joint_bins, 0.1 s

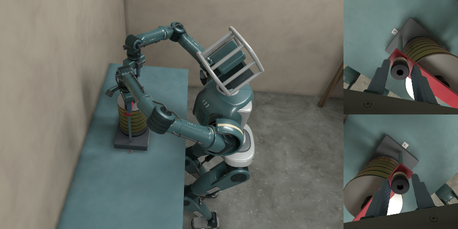R joints 114 39 -94 90 -71 101 -90, 477 -190 316, 0 0 -100, -62 -78 0, 36. L joints 124 13 -109 79 124 -87 84, 478 33 314, 0 0 -100, 43 -90 0, 36. Torso joints 325. Base. Camera 265 1007 1353, 0 -67 -74, -100 -6 5

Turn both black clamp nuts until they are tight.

126 128 132 128 126 130 88 84 133 126 120 128 135 132 167 84 128 128 128 128
